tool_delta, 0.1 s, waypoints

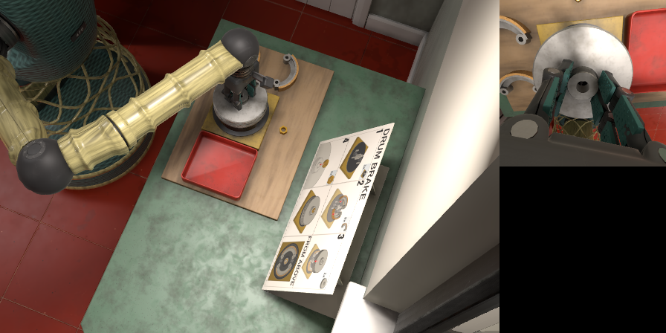R -11 1619 773, 0 100 0, -68 0 -73, 37. Camera 1766, 1 94 34, 100 -1 0

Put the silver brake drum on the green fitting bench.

R513543450500500500463
